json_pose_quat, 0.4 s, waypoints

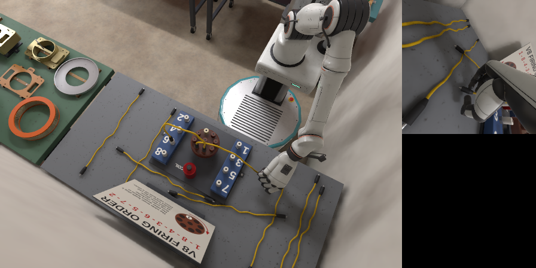R 638 174 16, 3 -31 -95, 100 6 1, 11, tips 24 44 155, 25 90 157, 9 62 105, -14 57 94, -30 55 84. Base. Camera 977 26 1129, -32 -18 -93, -48 88 -1
{"arm": {"position": [0.638, 0.174, 0.016], "rotation": [0.119, 0.677, 0.719, -0.107], "gripper": 0.011, "thumb": [0.024, 0.044, 0.155], "index": [0.025, 0.090, 0.157], "middle": [0.009, 0.062, 0.105], "ring": [-0.014, 0.057, 0.094], "little": [-0.030, 0.055, 0.084]}, "base": [0.000, 0.000, 0.000]}

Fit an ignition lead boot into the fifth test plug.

{"arm": {"gripper": 0.001, "thumb": [0.024, 0.050, 0.155], "index": [0.026, 0.081, 0.157], "ring": [-0.014, 0.057, 0.093]}}
